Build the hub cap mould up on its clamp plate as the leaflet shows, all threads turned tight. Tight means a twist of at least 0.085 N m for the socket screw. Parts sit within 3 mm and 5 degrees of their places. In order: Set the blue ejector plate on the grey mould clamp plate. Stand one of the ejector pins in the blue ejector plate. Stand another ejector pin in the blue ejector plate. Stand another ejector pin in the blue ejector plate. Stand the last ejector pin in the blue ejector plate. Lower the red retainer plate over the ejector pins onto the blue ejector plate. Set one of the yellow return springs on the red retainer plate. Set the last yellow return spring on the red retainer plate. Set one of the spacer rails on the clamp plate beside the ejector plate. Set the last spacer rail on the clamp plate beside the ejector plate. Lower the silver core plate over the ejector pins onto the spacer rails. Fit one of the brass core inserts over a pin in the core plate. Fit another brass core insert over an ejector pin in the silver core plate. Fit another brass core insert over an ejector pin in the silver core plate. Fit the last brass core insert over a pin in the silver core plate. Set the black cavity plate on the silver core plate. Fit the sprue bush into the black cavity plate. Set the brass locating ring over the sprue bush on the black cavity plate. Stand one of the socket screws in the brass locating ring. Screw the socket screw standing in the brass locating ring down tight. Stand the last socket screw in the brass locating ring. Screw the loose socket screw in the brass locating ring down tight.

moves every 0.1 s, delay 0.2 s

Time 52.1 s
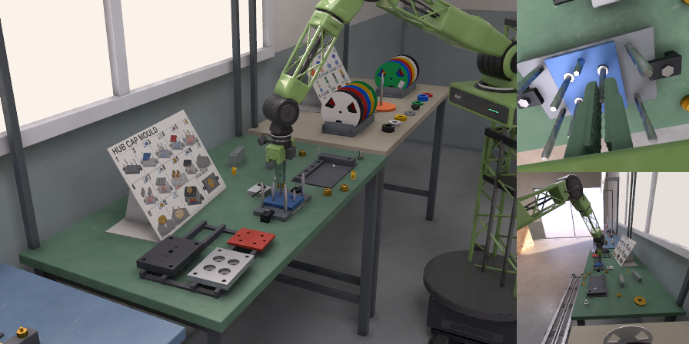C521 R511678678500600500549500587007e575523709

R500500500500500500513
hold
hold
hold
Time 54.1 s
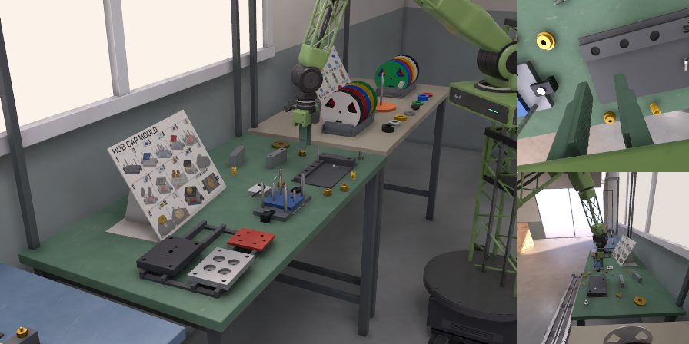C521 R535664728500600500548500587026e581496739

R523505548
R520509543
R517512536
R510510521
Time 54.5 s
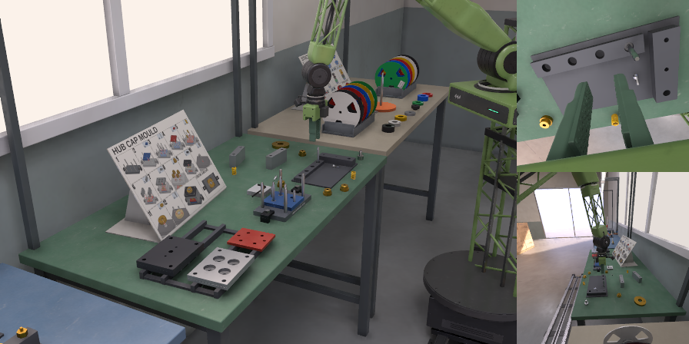C521 R545666749500600500549500587026e580492753

R504504507
hold
R500500500
hold
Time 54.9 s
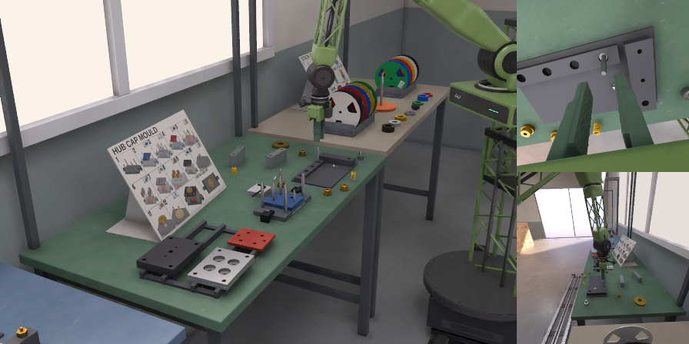C521 R548669757500600500548500587026e578494760

hold
R500511501
R500522502500501500500
R499525501
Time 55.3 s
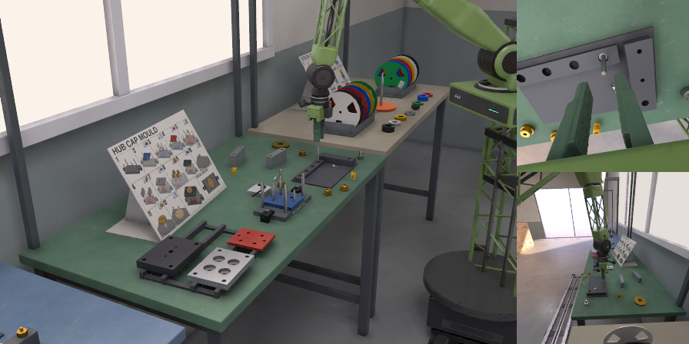C521 R548669757500600500549500587026e578494760

R499520500
R501517500
R500515500
R500509500
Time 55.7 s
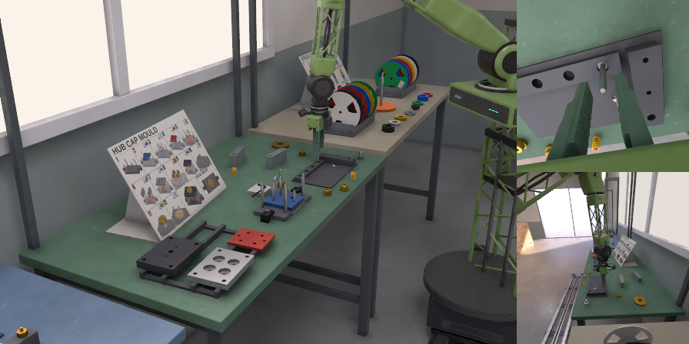C521 R548679757500600500549500587026e572502760

hold
hold
R500499500500500500474
R500500500
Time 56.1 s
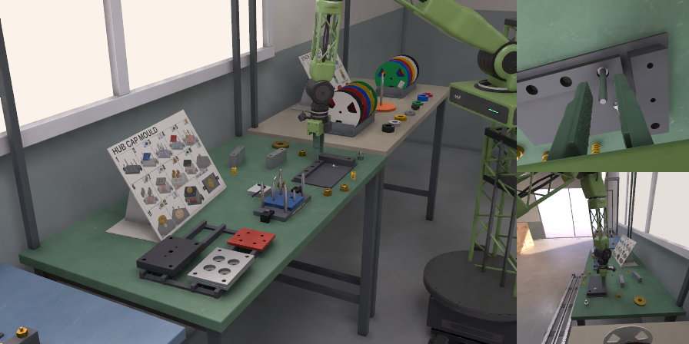C521 R548682757500600500549500587026e570505760

hold
hold
hold
hold
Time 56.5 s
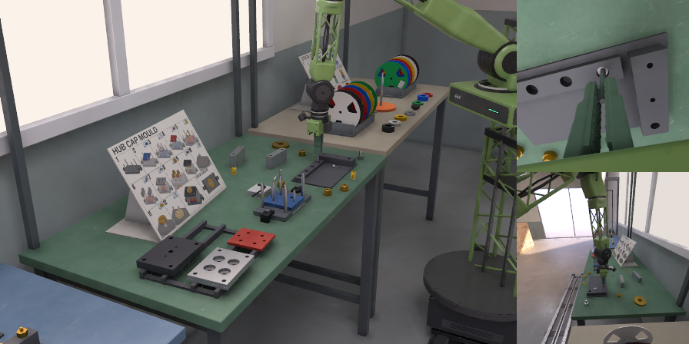C521 R548682757500600500549500587007e570505760

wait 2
R500487500
R499474498
R497467490
R493470478
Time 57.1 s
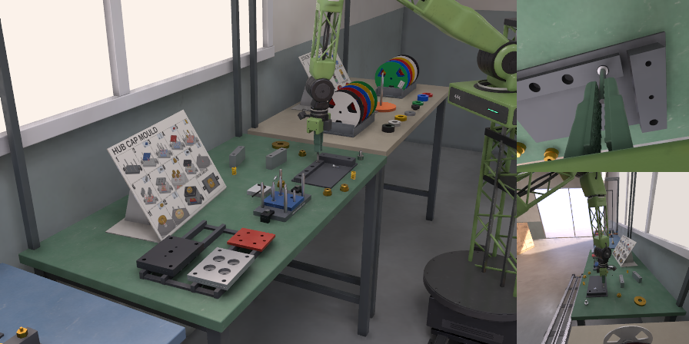C521 R548678757500600500549500587007e571503760

R489477465
R485484456
R483490452
R483493451
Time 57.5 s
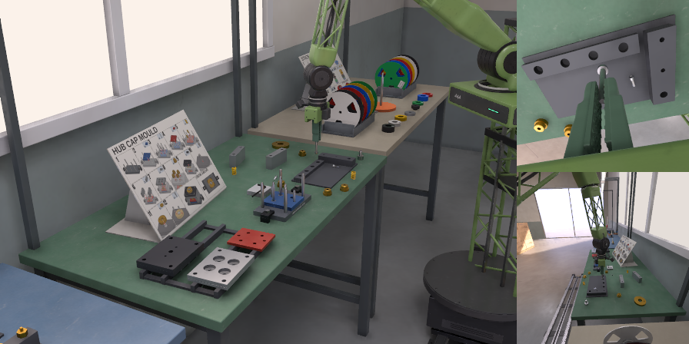C521 R545667746500600500549500587007e579494754

R484495451
R484497451
R484499451
R483500451
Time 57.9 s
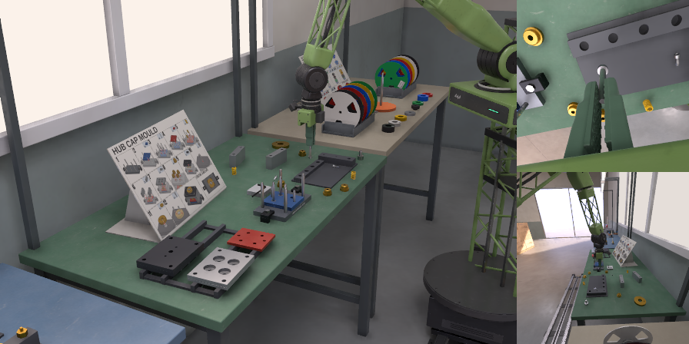C521 R537664725500600501549499587007e582494739

R483502451
R484503451
R484504451
R483506451
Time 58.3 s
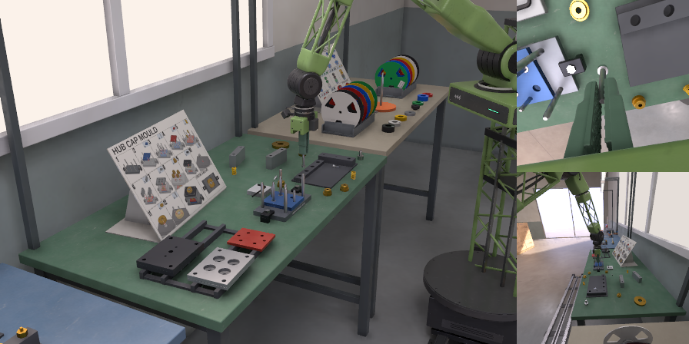C521 R530664703500600501549499587007e582499726

R483510452
R484514454
R488518463
R491520474
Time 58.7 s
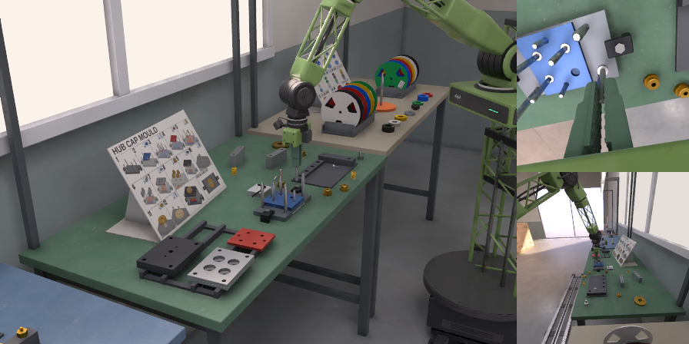C521 R523668682500600501549499587007e582508713

R496513487
R499504496
hold
hold
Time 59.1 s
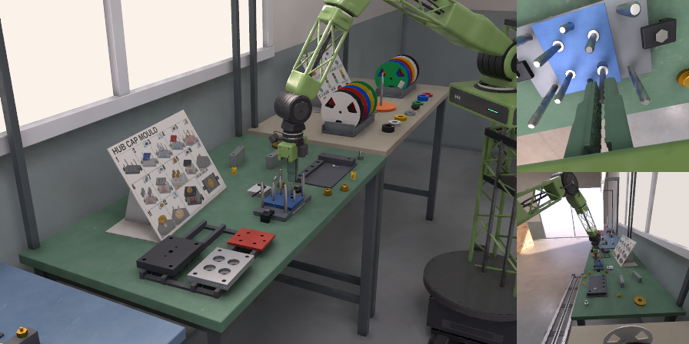C521 R520674673500600500549500587007e580517705

hold
hold
R500501500
R500504500
R500506500
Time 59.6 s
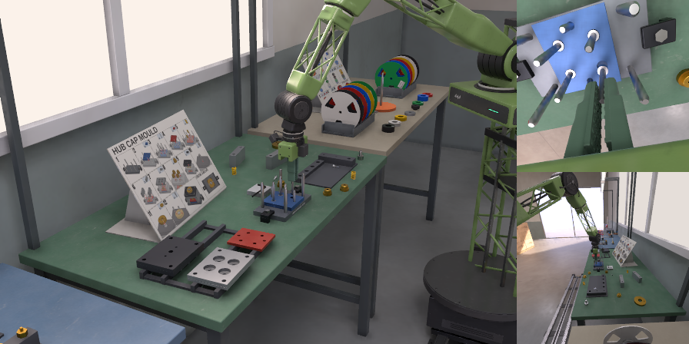C521 R520674673500600500549500587007e580517705

R499506499
R499505499
R500505500
R500505500
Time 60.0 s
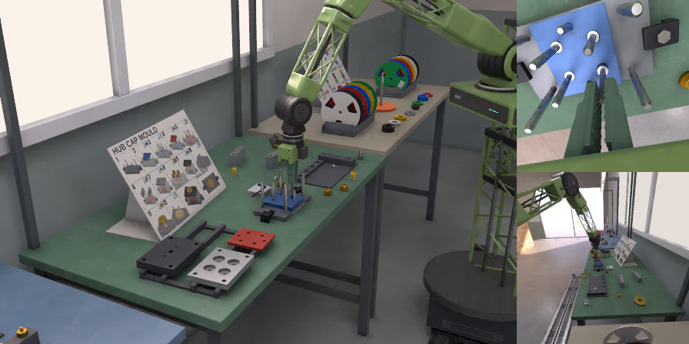C521 R520676673500600500549500587007e579519704

R500505500
hold
hold
R500500500500500500513
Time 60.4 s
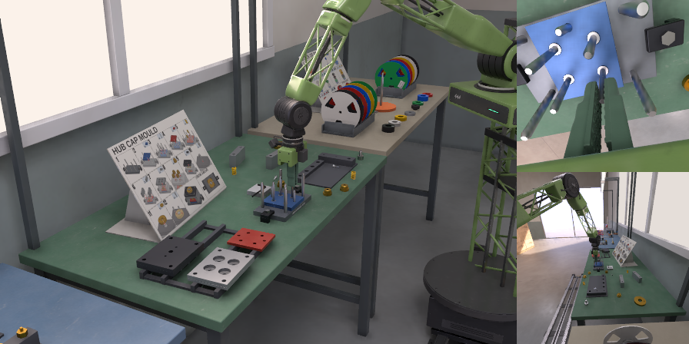C521 R520678673500600500549500587007e579521704

hold
hold
hold
hold
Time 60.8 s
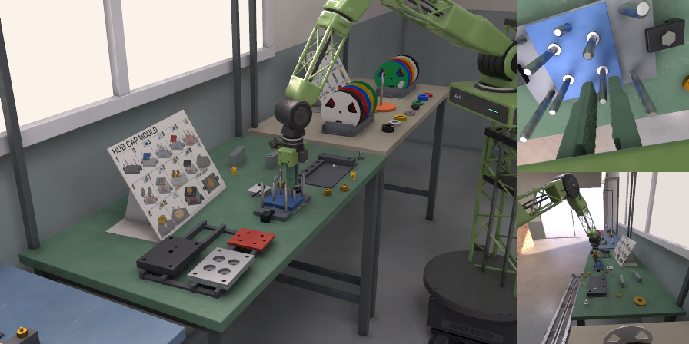C521 R520678673500600500549500587019e579521704

R500492500
R500483500
R500477500
R500478500
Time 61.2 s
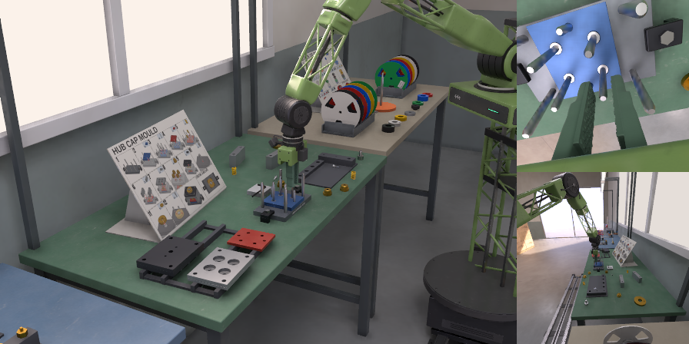C521 R520676673500600500549500587020e579520704

R500486500
R500494500
hold
R500500500
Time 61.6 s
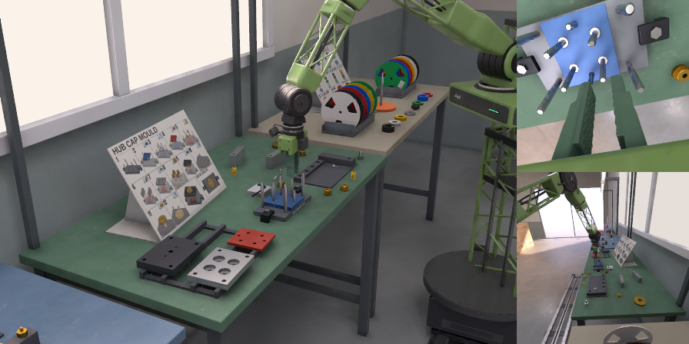C521 R520668673500600500549500587020e582514706

hold
B502503508
B506507525
B512510543
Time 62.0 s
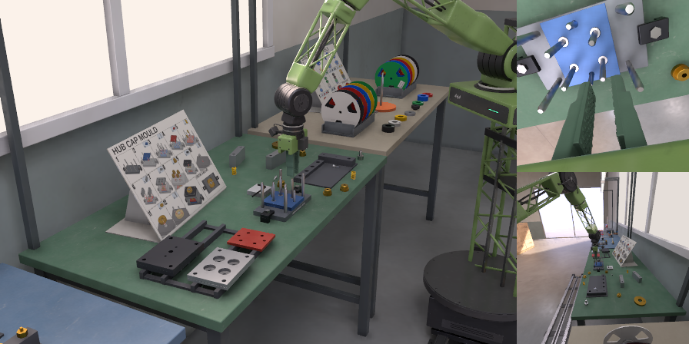C521 R520668672500600500549500587020e582513706

B515512553
B514512553
B512510544
B507505527
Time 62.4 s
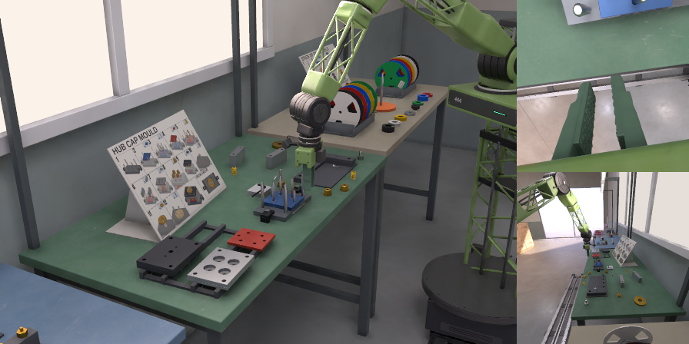C521 R532669640500600500537500593020e588513685

hold
hold
hold
hold
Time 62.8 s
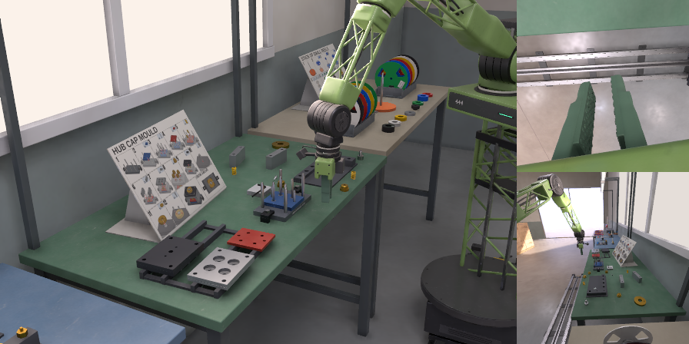C521 R541668625500600500531500595020e595514669

hold
hold
R488499495500501500540
R475498489500502500540
R464499484500502500540
